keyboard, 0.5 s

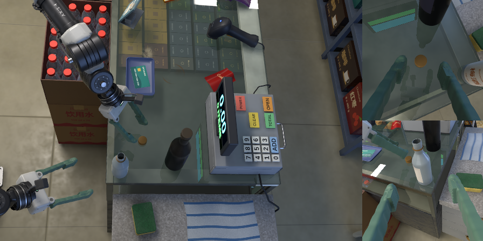R -102 1221 343, 76 48 44, 50 1 -87, 86. L 55 1284 526, 50 83 -26, -46 0 -89, 54. Camera 2309, 14 91 40, 99 -15 0

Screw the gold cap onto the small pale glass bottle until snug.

L> d15 f41 s7 x11
